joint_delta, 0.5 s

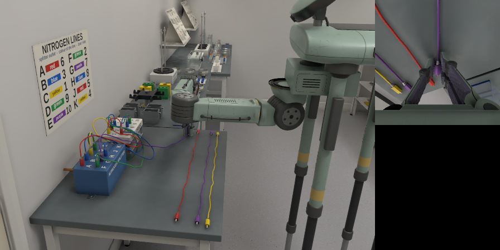R joints -18 94 91 109 -94 -85 27, 609 -291 778, -1 -5 -100, 89 -45 1, 12. Torso joints 596. Base. Camera 417 1201 1443, 12 -91 -38, -99 -14 1

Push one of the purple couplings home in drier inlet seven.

R509528478494476461496488 B500500500
